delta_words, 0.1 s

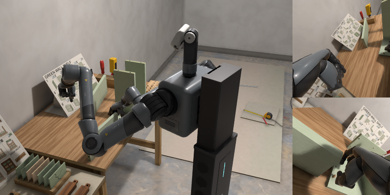R -186 1033 1604, 0 100 1, -86 0 52, 10, tips 18 27 112, 25 63 109, 6 44 75, -13 40 67. L -398 792 1416, 0 100 -1, 57 -1 -82, 0, tips 23 -43 81, 23 -47 124, 6 -44 75, -13 -40 67. Base. Camera 1092, -1 48 88, 100 1 0

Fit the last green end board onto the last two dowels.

R right 2 up 33 near 2 tipaway 0 close 1t499502496i500500500m500500500r500500500 L left 20 up 1 near 26 tipaway 0t500499500i500500500m500500500r500500499
